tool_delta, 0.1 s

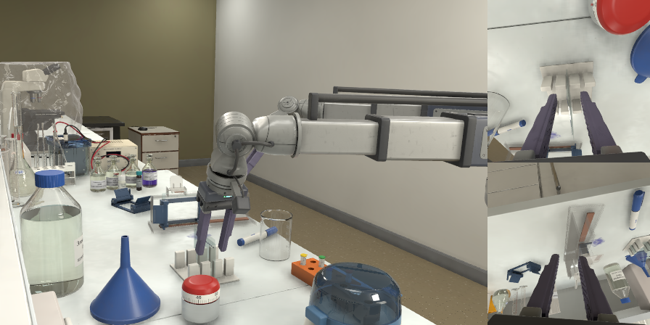R 7 275 1274, -55 73 -41, 34 -26 -90, 30. L -49 325 843, -16 94 30, -88 0 -47, 36. Camera 395, 1 19 98, 100 -4 0

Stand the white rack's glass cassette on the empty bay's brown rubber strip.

R506497506500500500500 L503500508
